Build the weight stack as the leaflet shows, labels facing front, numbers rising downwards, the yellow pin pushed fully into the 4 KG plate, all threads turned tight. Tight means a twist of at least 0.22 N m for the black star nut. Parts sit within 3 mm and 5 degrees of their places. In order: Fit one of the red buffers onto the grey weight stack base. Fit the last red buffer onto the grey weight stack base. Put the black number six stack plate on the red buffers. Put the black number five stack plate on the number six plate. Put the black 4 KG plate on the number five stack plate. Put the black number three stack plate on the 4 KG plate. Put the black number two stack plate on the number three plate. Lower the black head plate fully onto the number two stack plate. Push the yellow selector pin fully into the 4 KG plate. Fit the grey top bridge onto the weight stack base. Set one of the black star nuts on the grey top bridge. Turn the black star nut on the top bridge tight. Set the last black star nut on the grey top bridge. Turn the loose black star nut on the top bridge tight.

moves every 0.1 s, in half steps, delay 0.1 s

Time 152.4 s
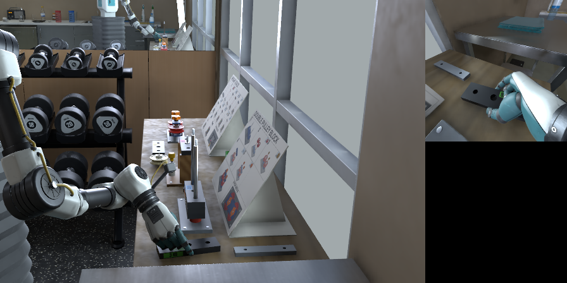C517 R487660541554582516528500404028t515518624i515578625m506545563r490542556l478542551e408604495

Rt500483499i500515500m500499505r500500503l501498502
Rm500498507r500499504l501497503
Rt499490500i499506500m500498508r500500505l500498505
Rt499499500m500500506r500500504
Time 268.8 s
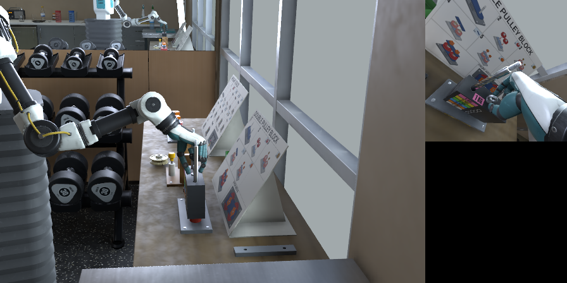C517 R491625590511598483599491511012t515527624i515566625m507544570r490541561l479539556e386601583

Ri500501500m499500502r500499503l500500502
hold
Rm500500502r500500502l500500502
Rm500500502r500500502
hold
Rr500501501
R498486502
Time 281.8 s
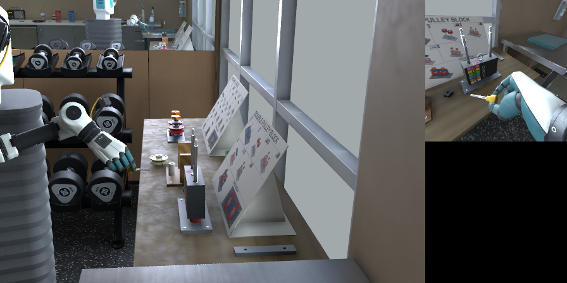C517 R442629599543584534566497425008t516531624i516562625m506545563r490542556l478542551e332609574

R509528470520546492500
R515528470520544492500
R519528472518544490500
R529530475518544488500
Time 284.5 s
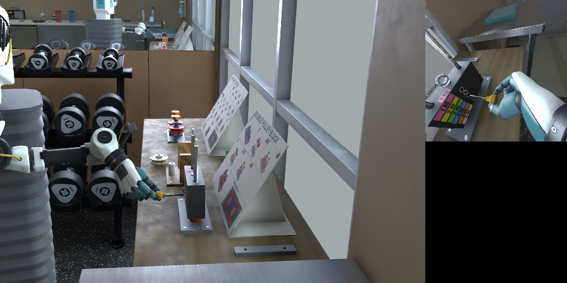C517 R464645588574565519510517402008t515531624i516562625m506545563r490542556l478542551e348614587

R500496502
hold
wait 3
R502496500500498500500
R506496500
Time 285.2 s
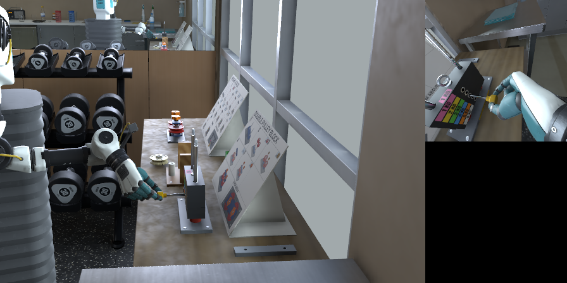C517 R464645588574565519510517402008t515531624i516562625m506545563r490542556l478542551e348614588

R512496502
R516496504
R520496504
R524496504
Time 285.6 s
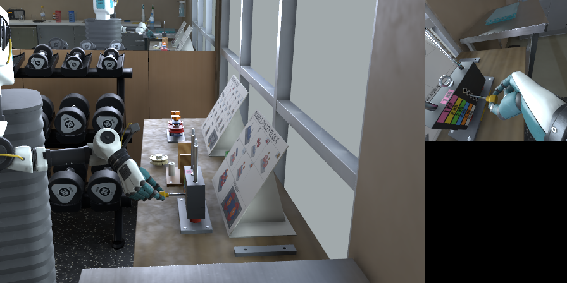C517 R466645588574565520511518402008t515531624i516562625m506545563r490542556l478542551e350614588

R526498505t504528489i505470486r500501500
R526498505
R528496507
R528496507
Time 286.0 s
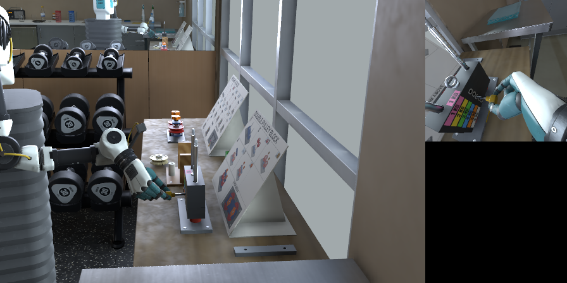C517 R471645589574565520511517402008t516530624i517562625m506545563r490543556l478542551e355614589

R528496507
R526498505
R522498504
R518496504
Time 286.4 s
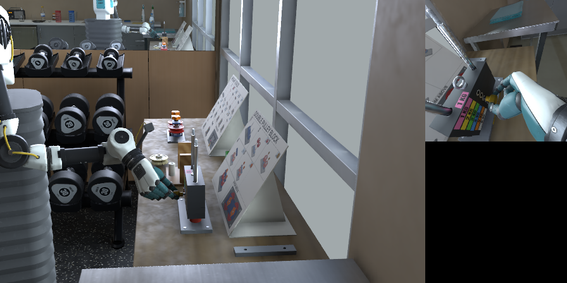C517 R477645590574565520511518402008t516530624i517562625m506545563r490543556l478542551e360614591

hold
R506498502
hold
hold
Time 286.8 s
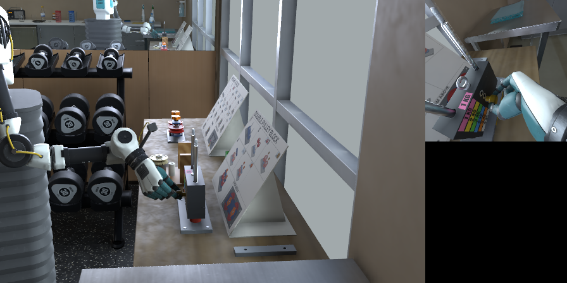C517 R478644590574565520511518402008t515530624i517562625m506545563r490543556l478542551e362613592

Rt504522493i503477491
Rt501508498i500492498
Rt500499500i500501500
Rt500497500i499503500
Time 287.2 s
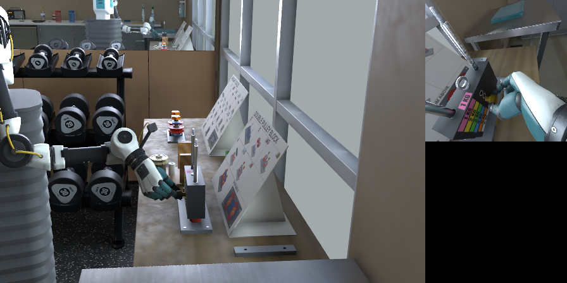C517 R478644590574565520511518402009t516530624i518562625m506545563r490543556l478542551e362613592

Rt500496500i500505500
Rt500491500i499510500m500499505r500500503l500498504
R498496502m500498507r500499504l500499503
Rt500495500i499505500m500498507r500498507l501498506
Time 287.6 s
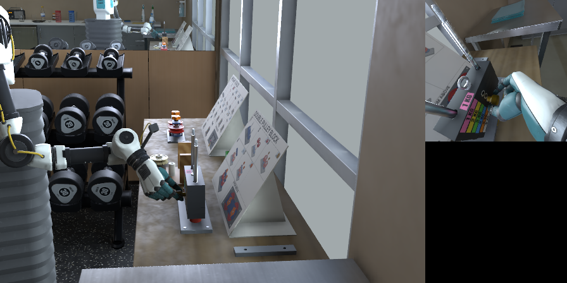C517 R479645590574565520511518402017t515524624i516568626m506545564r490543557l478541551e362613592

Rt500499500m500500506l501500503
Rm500500505r500500503l500500503
Rr500500502l500500502
Rr500500502
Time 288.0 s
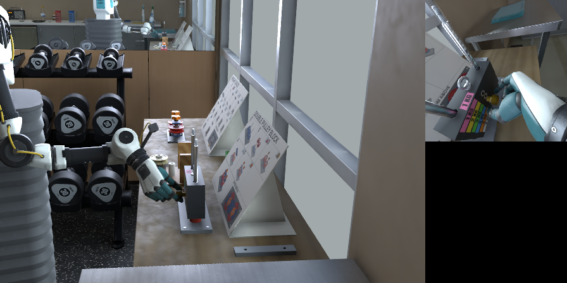C517 R479645590574565520511518402024t515520624i515574626m506543573r490541563l479540557e362613592

hold
Rr500499501l500500501
Rr500499501
hold
R490492502l501499501
R474482499
R456470495498498500500t500488500i500512500
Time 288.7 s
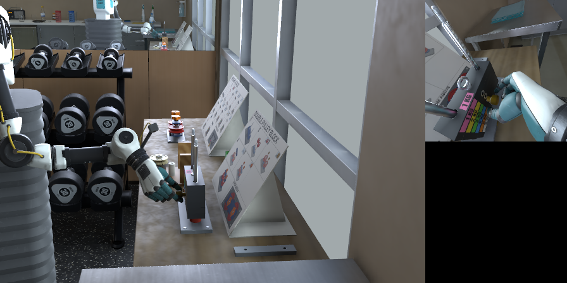C517 R479644590574565520511518402023t515520624i515574626m506543574r490540566l478539559e362613592

R442460491496498500500t500476500i500524500
R448446487488496502500t500472499i500529498
R464432481476492504500t500480499
R486420476464488505500t500489498i500509498
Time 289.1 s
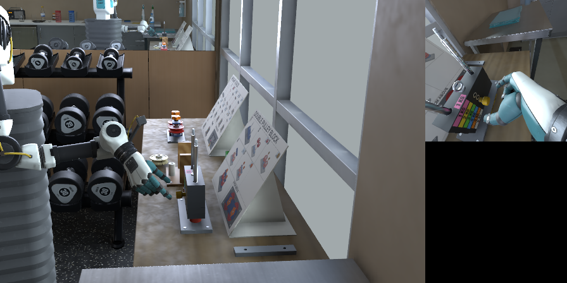C517 R469638588573566519512515402056t515499625i515597626m506543574r490540566l479539560e354614587

R499414474460486507500
R504408476460486507500
R508402478460486505500
R512396480460486503500
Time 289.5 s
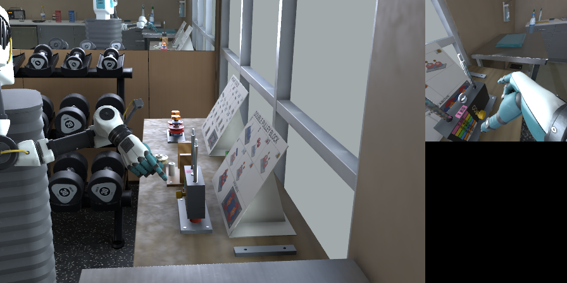C517 R468622583569572508521491403071t515488623i515606624m506543574r490540566l479539560e355612581

R514390482460486501500
R516386484460484501500
R516386484462484501500
R518388486462484501500
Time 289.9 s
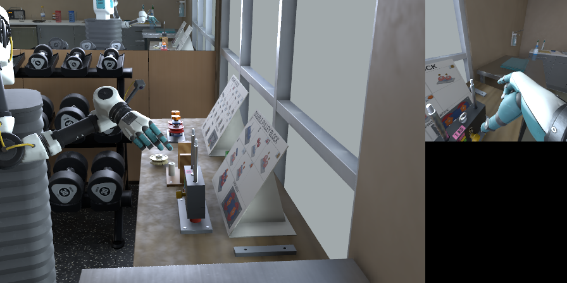C517 R470602578568574496530467411072t515488623i515606624m506543574r490540566l479539560e362609576

R518394488464482501500
R516412490468482501500
R512432492472486501500
R508456496482490502500
